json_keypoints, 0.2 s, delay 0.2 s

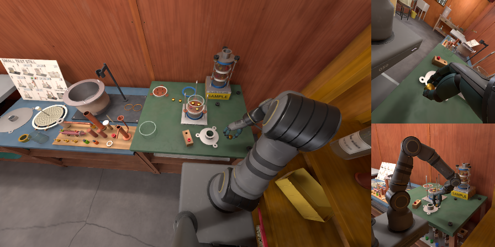R 308 -52 96, -20 1 -98, 4 100 0, 15, tips 13 24 105, 18 50 105, 3 53 105. Base. Camera 9 160 667, 54 3 -84, 6 -100 0
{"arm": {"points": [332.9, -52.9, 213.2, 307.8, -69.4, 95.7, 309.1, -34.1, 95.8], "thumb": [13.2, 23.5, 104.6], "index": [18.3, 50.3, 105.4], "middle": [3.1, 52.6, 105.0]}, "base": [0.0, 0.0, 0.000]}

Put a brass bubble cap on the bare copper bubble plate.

{"arm": {"points": [332.9, -52.1, 213.2, 308.1, -61.4, 95.7, 308.8, -40.8, 95.7], "thumb": [14.0, 33.3, 102.3], "index": [17.7, 43.9, 103.4], "middle": [3.4, 48.7, 103.4]}, "base": [1.1, 58.7, -0.001]}
